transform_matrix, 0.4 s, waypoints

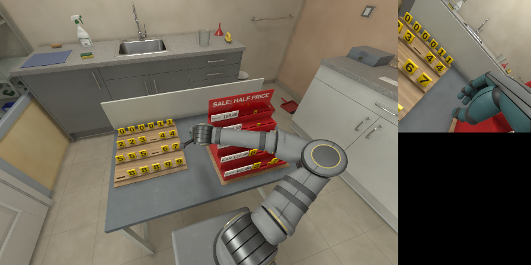R 490 21 157, 16 -1 -99, 99 -5 16, 17, tips 12 24 105, 18 54 106, 3 54 106. Base. Head -17 46. Camera 17 135 703, 67 -20 -72, -28 -96 0
matrix: 0.053 0.986 0.157 0.490 0.999 -0.052 -0.010 0.021 -0.001 0.157 -0.988 0.157; gripper: 0.017; thumb: 0.012 0.024 0.105; index: 0.018 0.054 0.106; middle: 0.003 0.054 0.106
base: 0.000 0.000 0.000
head: -0.288 0.799

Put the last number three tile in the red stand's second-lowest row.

matrix: 0.013 0.975 0.220 0.584 1.000 -0.013 -0.003 0.152 0.000 0.220 -0.976 0.116; thumb: 0.012 0.025 0.105; index: 0.018 0.055 0.106; middle: 0.004 0.054 0.106
head: -0.290 0.799
